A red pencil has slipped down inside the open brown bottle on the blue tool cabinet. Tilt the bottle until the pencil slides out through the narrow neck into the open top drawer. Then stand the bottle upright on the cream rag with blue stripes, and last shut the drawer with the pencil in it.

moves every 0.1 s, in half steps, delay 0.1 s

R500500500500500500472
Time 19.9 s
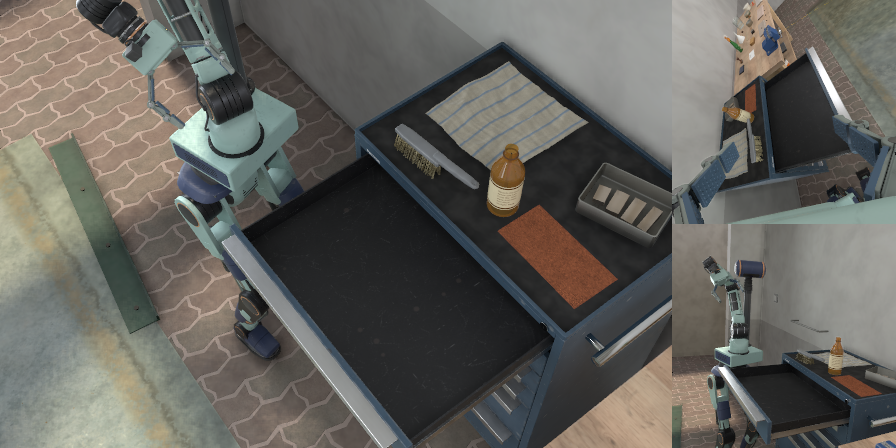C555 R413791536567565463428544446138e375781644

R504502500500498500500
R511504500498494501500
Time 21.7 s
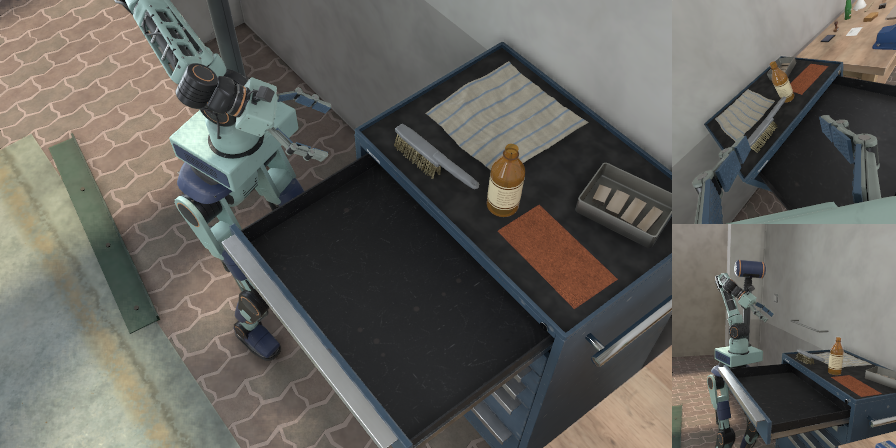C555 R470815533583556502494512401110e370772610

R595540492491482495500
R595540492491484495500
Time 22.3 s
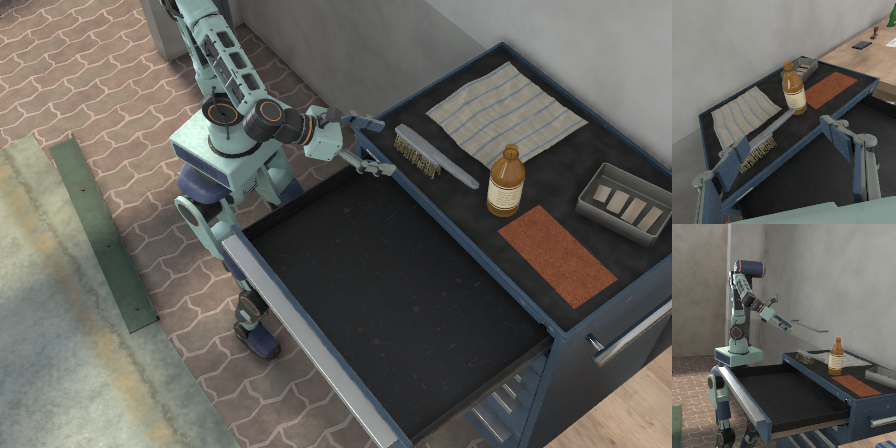C555 R504829531583554515517501401110e400765594

R597542492497496497500
R595540492
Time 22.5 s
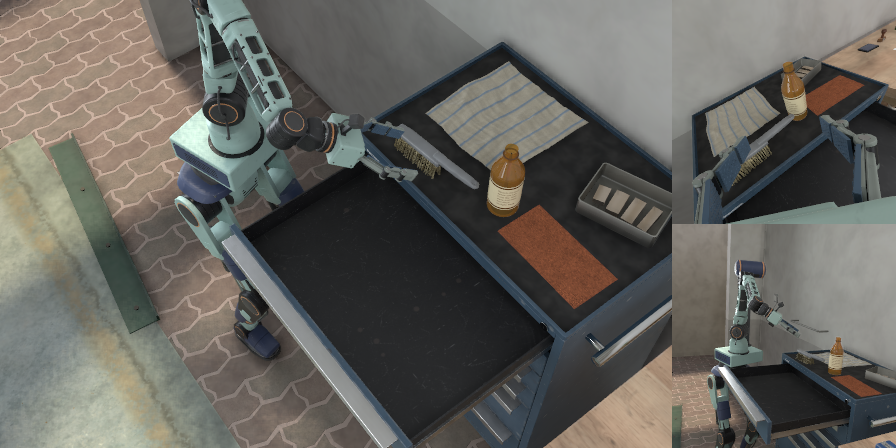C555 R515834531583553516520499402110e416765593

R597540492
R595538492
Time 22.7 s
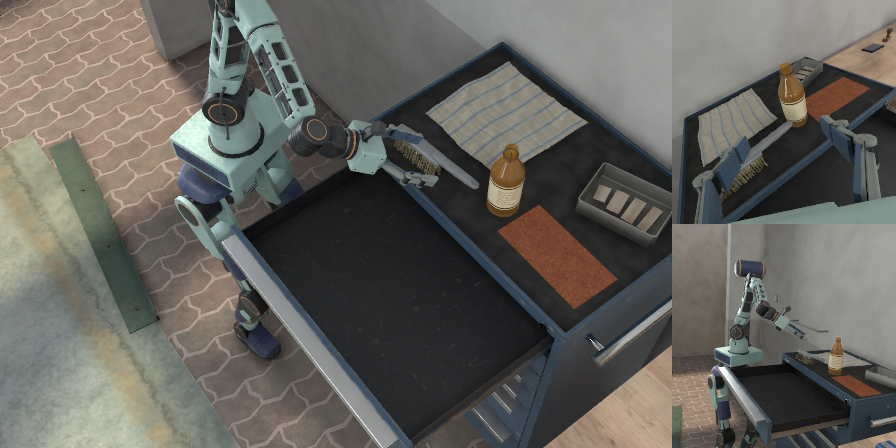C555 R523838530583553517520498402110e429768592

R591538492502504499500
R581534494502506499500
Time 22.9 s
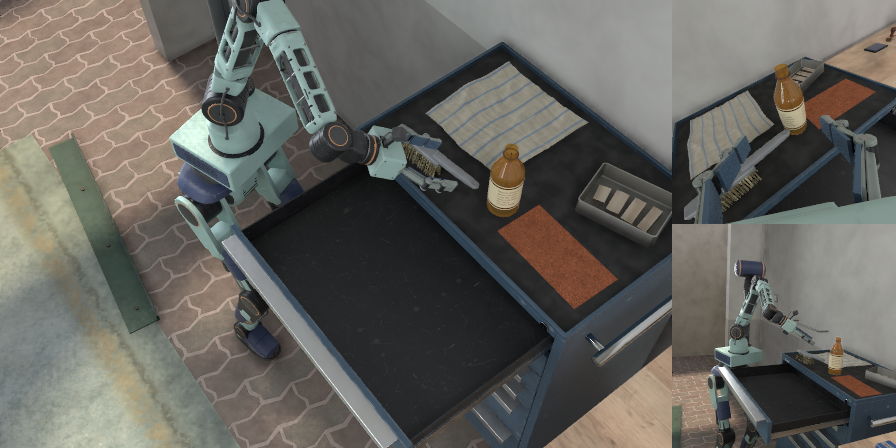C555 R533842529583553517521498402110e439771591

R561524495502508499500
R538514496
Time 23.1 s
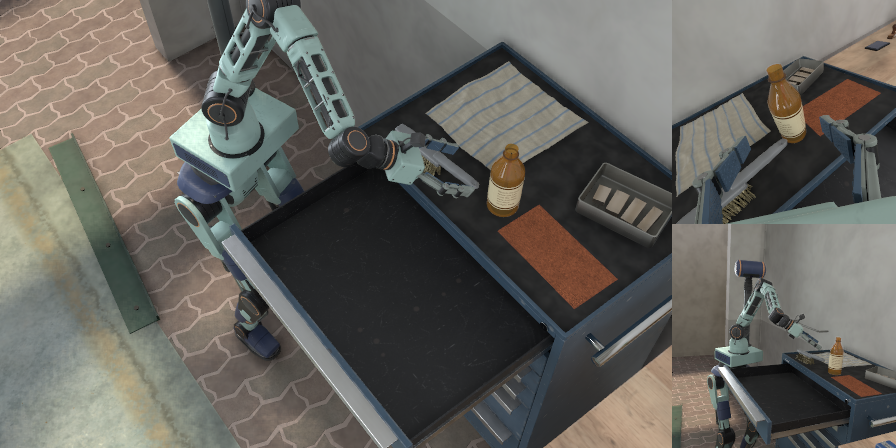C555 R544847528583553515519499402110e446775590

R519506498
hold
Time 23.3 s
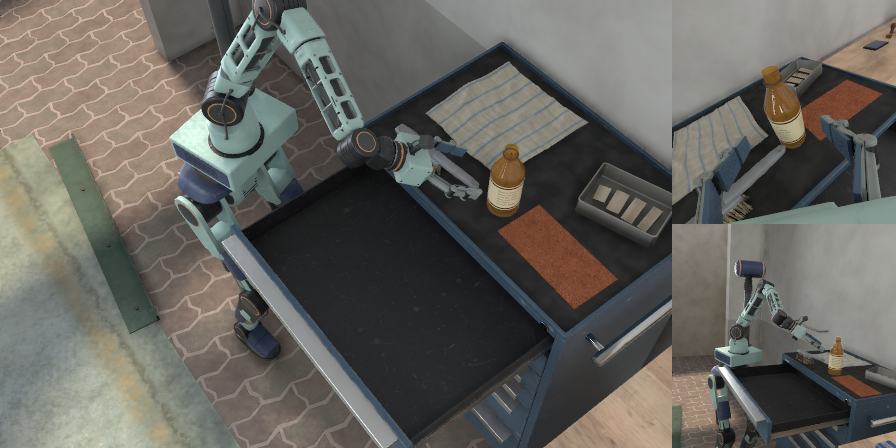C555 R548849528583553514517500401110e450776589

hold
hold
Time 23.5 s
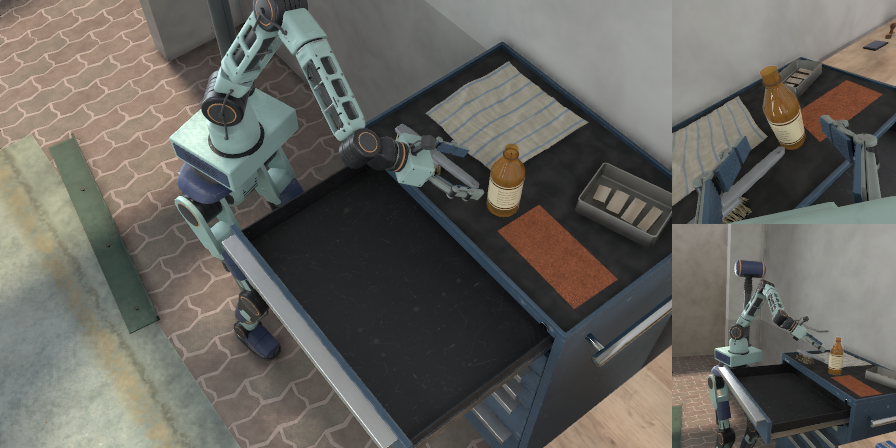C555 R548849528584553514517500401110e450777589

hold
R507504501
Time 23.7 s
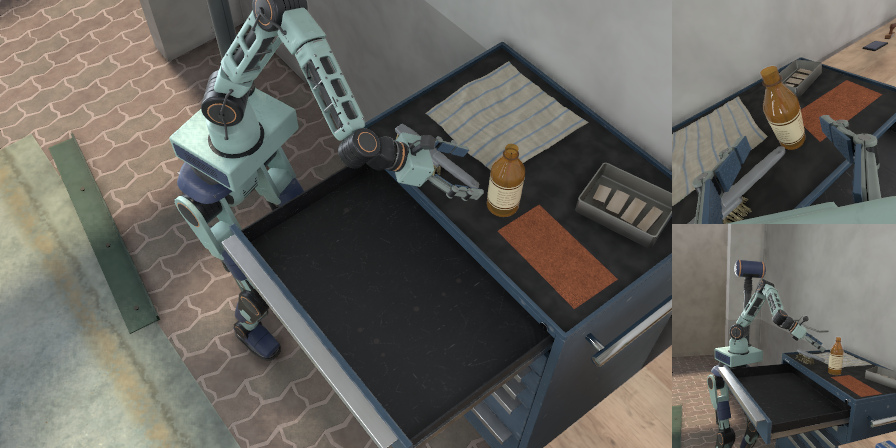C555 R548848528584553514517500401110e450777589

R517510503e517510503
R531522506e529518502
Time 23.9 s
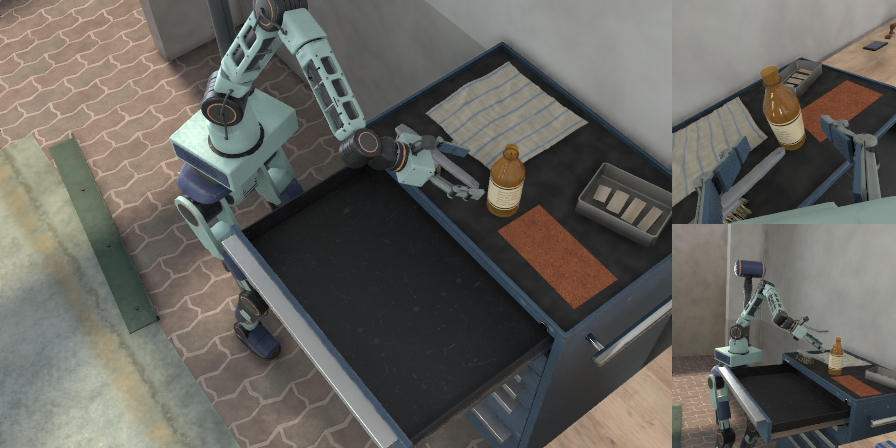C555 R549849528584553514517500401110e450777589

R543532509
R555540510
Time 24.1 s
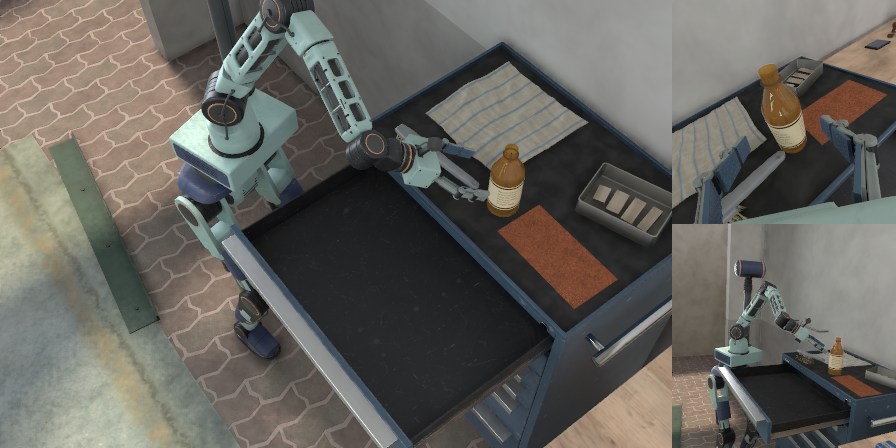C555 R553852529584553514517500401110e453779590

R560544512
R559542513
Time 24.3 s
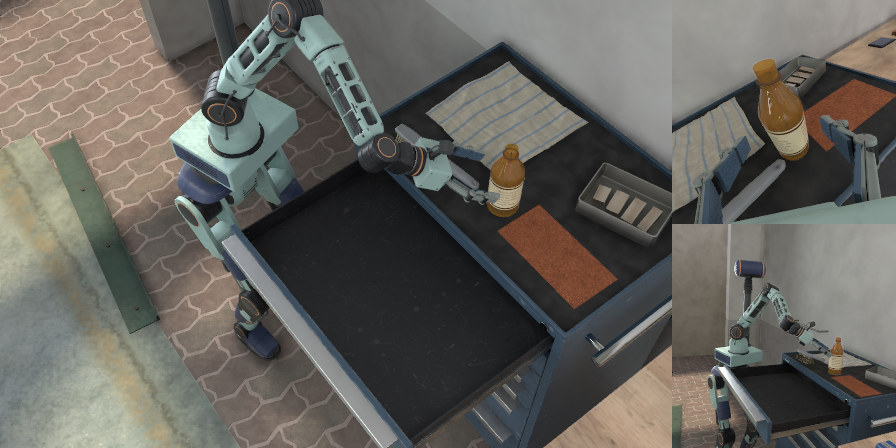C555 R559857530583553514517500401110e458782589

R553536511
R540528506500502500500
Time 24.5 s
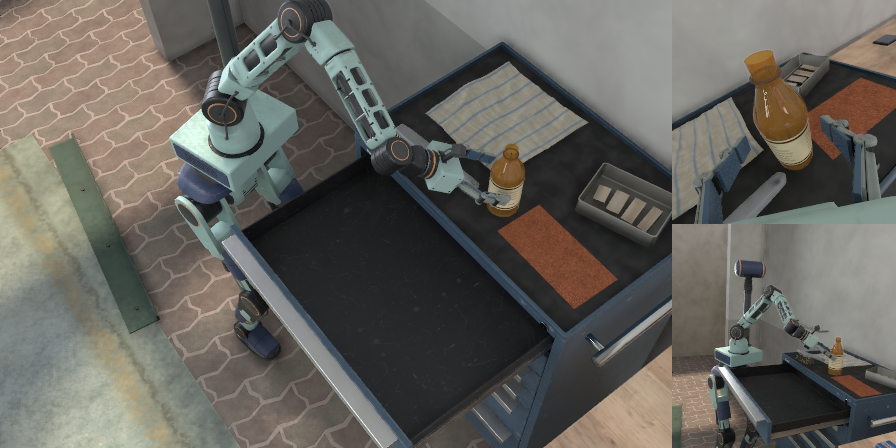C555 R566861532583553514517500401110e462785589

R528520505
R519512503
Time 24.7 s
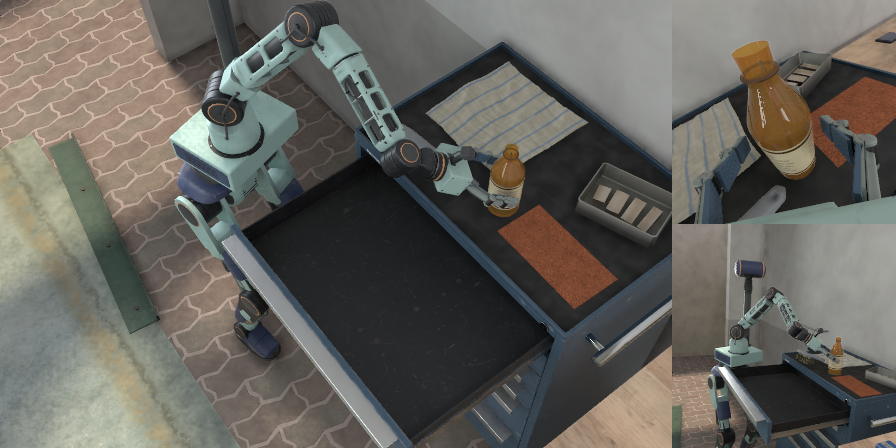C555 R570864532583553514517500401110e466788588

R512506501
hold
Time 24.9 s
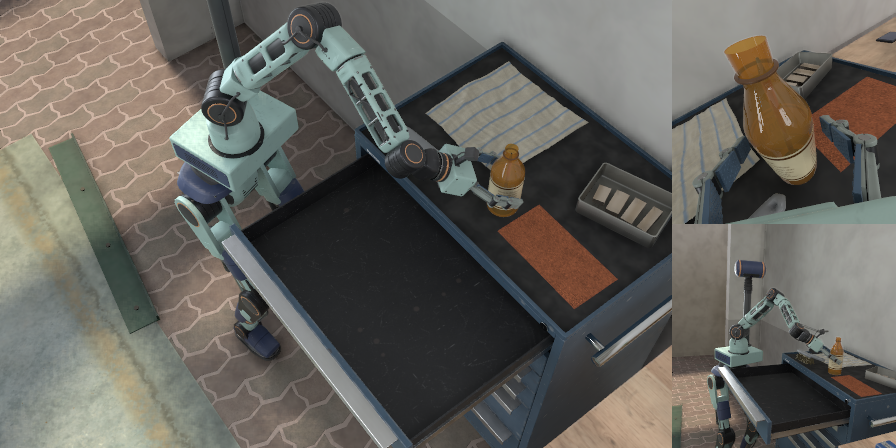C555 R572865533583553514517500401110e467790588

R501502502
hold
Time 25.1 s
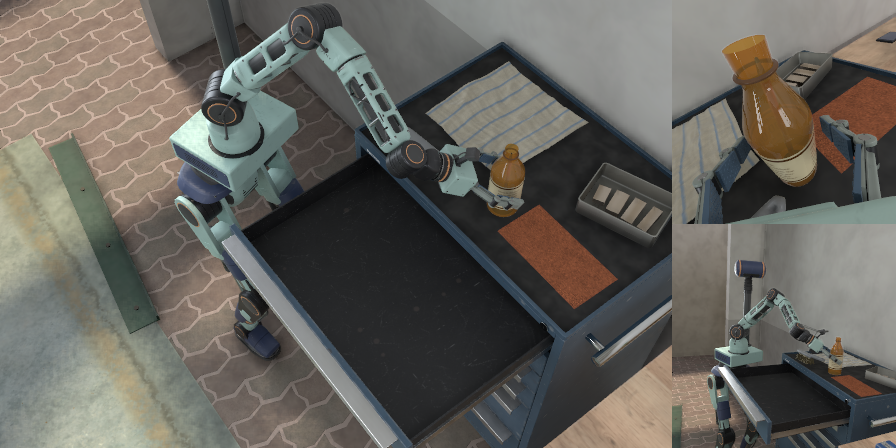C555 R572865533583553514516500401110e467790588

hold
R500500500500500500460
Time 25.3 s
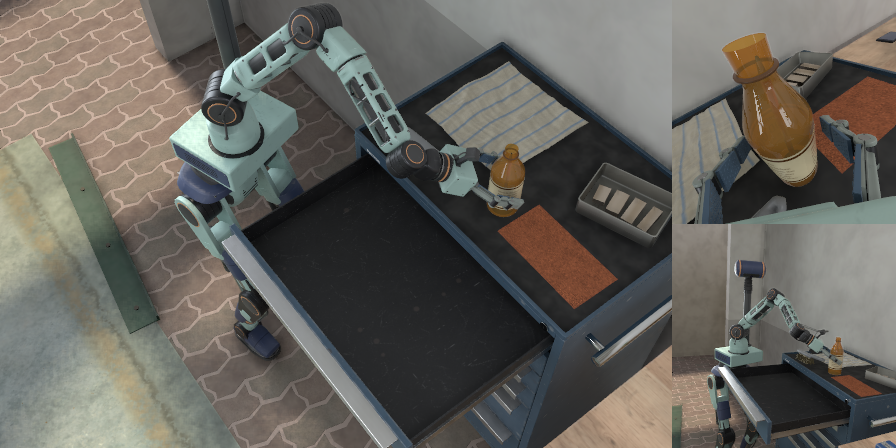C555 R572865533583553514516500401110e467790588

R500498500500500500460
R500500500500500500460
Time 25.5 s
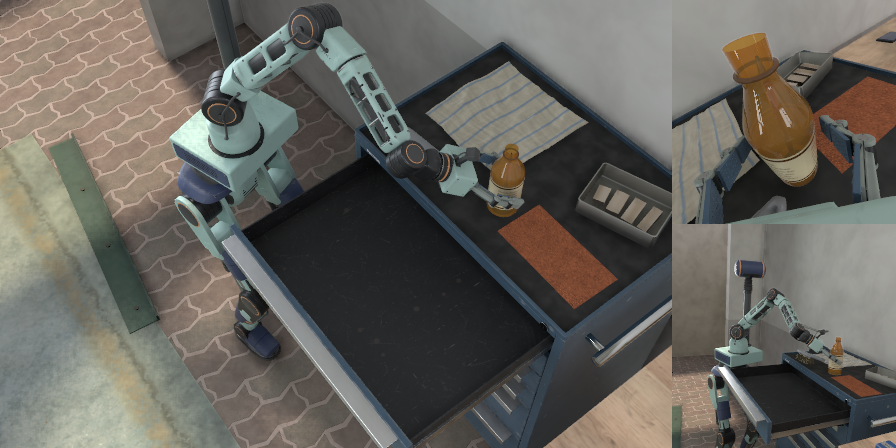C555 R572865533584553514516500401105e467790588

R500500500500500500466
hold
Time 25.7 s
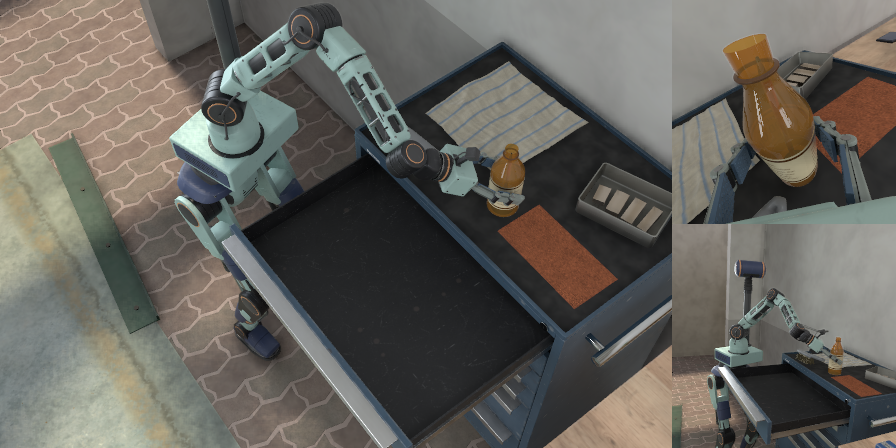C555 R572865533584553514516500401080e467790588

hold
hold
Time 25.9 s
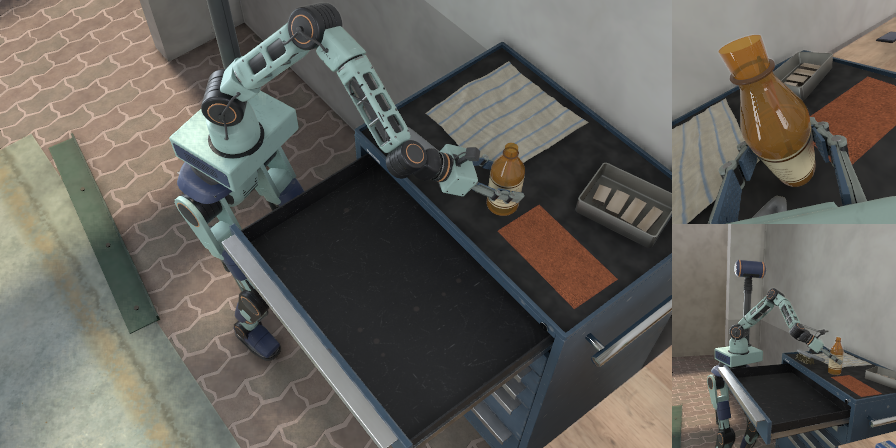C555 R572865533583553514516500401072e467790588

hold
R500498500500500500492
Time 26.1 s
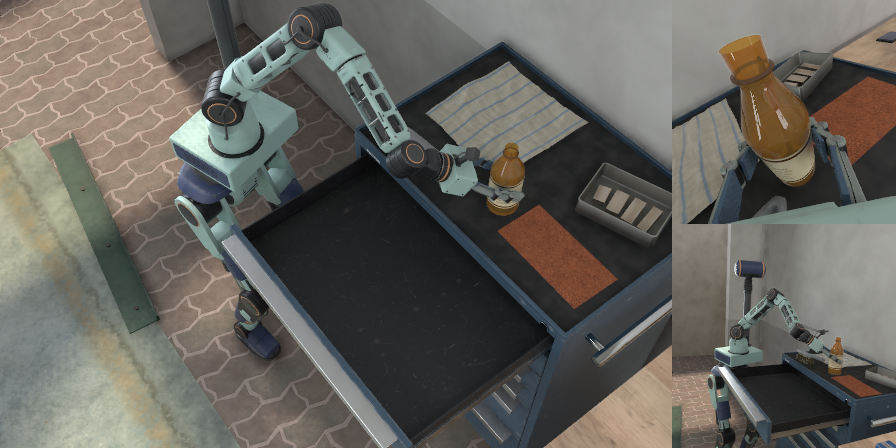C555 R572865533583553514516500401070e467790588

R500494500
R500484500
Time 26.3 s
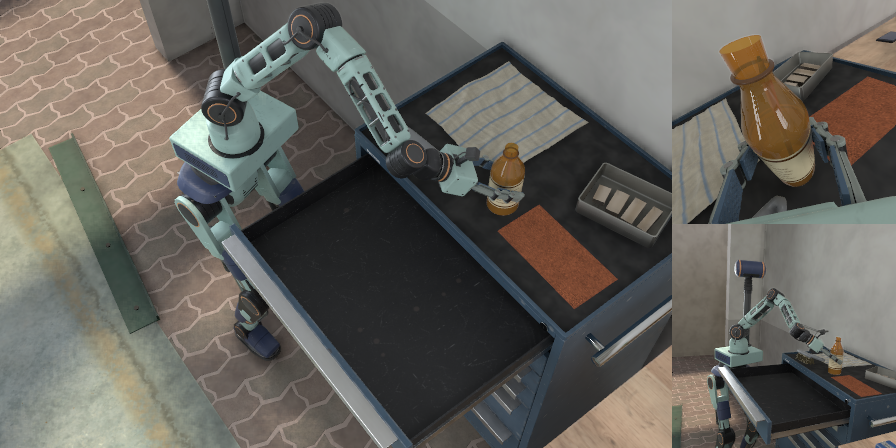C555 R572865533583553514516500401070e467790588

R498470501500500500504e494494507
R498456501e491490509
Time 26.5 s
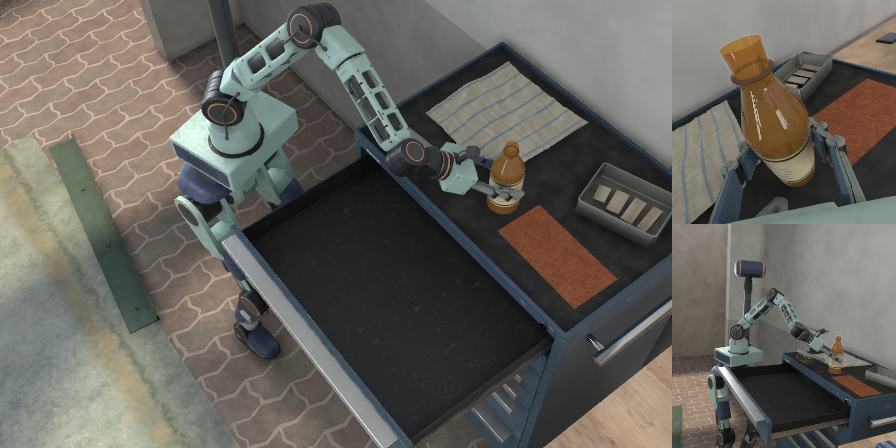C555 R572863533583553514516500401069e467789588

R500446500e485486507
R500442500e485484505
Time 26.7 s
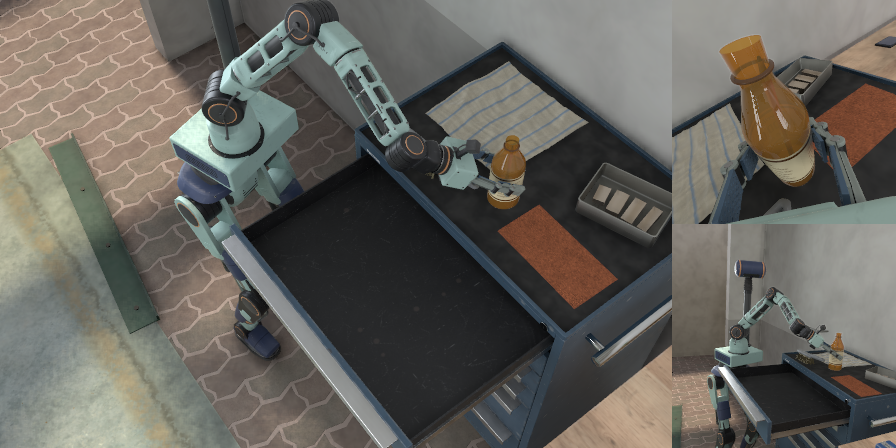C555 R572858533583553514516500401069e466788589

R499444498
R500452500
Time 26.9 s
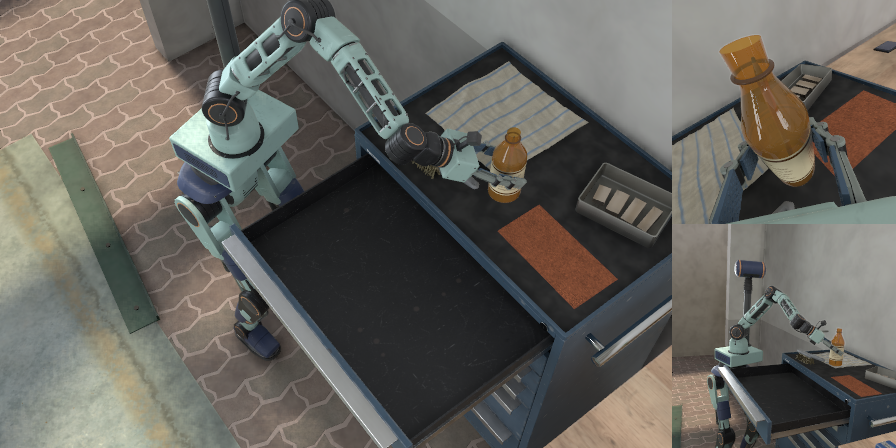C555 R572853533583553514516500401070e464786590

R500466500
R500478500
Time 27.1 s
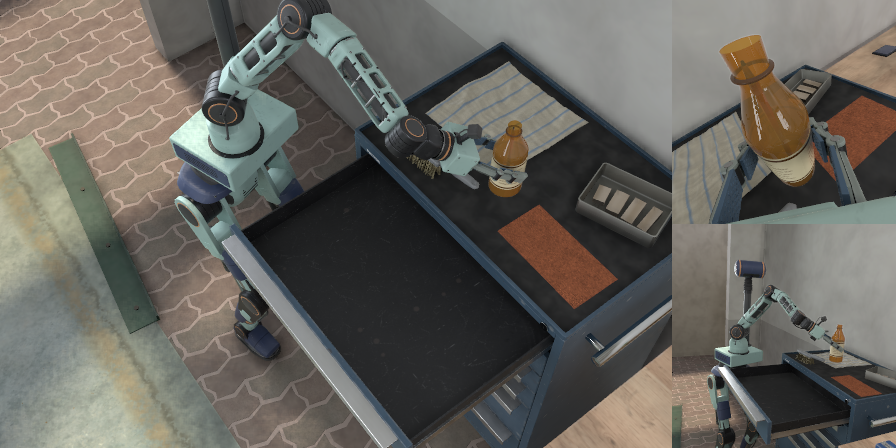C555 R572847533583553514516500401070e462785591

hold
hold
